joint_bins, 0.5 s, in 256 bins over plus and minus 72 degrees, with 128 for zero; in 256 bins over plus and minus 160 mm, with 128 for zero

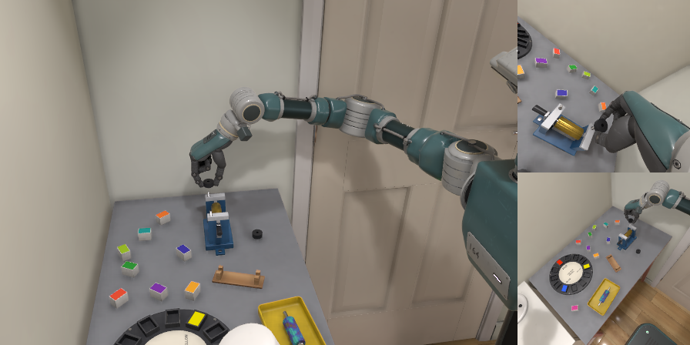R joints 83 70 -70 86 78 -67 14, 605 -407 1000, 0 0 -100, 100 2 0, 11, tips 15 27 124, 16 63 125, 7 45 63, -10 42 56, -22 42 51. Torso joints 635. Base. Camera 618 596 1610, -12 -85 -50, -99 14 1

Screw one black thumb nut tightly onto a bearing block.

135 129 117 128 130 133 129 0 128 128 128 128 128 128 128 128 128 127 130 127 128 128 128 130 128 128 128
